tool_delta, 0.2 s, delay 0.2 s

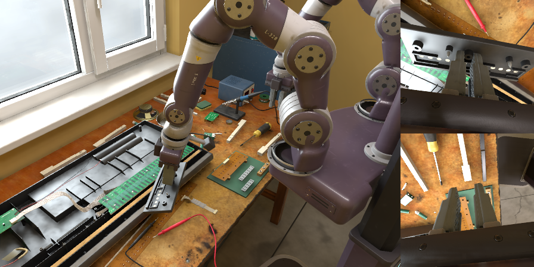R 301 586 1046, 0 100 -1, 79 0 -61, 23. L -64 604 657, -13 99 2, -16 0 -99, 11. Base. Camera 1553, 2 57 82, 100 -4 0

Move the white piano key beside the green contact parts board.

R500500500 L500500500500500500489 B510461513
